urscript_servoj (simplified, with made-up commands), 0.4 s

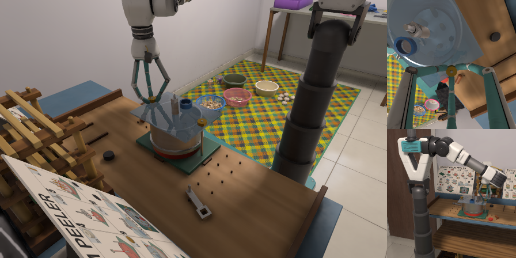R joints 8 60 -24 118 57 -93 100, 423 -399 161, 0 0 -100, 44 -90 0, 21, tips 0 -17 198, 15 8 199, -14 9 199. Torso joints 539. Base. Camera 866 172 567, -60 -53 -60, -65 76 -2
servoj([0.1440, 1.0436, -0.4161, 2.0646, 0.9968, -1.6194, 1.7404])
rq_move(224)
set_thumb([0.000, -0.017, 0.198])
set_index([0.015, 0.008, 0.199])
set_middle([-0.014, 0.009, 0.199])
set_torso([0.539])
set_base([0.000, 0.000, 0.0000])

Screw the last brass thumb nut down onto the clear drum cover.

servoj([0.1383, 1.0269, -0.3997, 2.0659, 0.9834, -1.6422, 1.8611])
rq_move(246)
set_thumb([0.000, 0.003, 0.191])
set_index([-0.015, -0.001, 0.187])
set_middle([0.008, -0.013, 0.187])
set_base([0.000, 0.000, -0.0001])
